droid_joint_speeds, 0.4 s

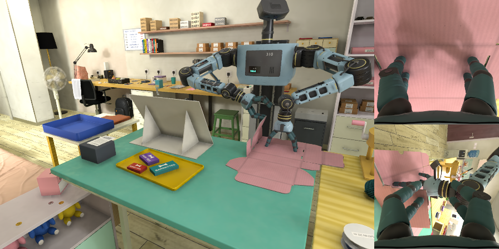R joints 62 47 -95 127 80 -17 -24, 314 79 173, 0 91 -41, 0 41 91, 53, tips 19 -35 131, 19 35 131, -19 35 131, -19 -35 131. L joints 78 51 -114 119 65 -66 -15, 351 173 15, 0 0 -100, 1 100 0, 112, tips 19 66 131, 19 -66 131, -19 -66 131, -19 66 131. Torso joints 715. Base. Camera 1484 315 493, -81 -49 -32, -51 86 -3

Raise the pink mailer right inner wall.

[0.28, 0.32, 0.15, 0.39, 0.05, -0.42, 0.30, 0.52, 0.000, 0.000, 0.000, 0.000, 0.000, 0.000, 0.000, 0.000, 0.000, 0.000, -0.003, 0.003, 0.00, 0.00, 0.00, 0.00, 0.00, 0.00, 0.00, 0.10, 0.000, 0.000, 0.000, 0.000, 0.000, 0.000, 0.000, 0.000, 0.000, 0.000, 0.000, 0.000, 0.000, 0.000, 0.000, 0.000]
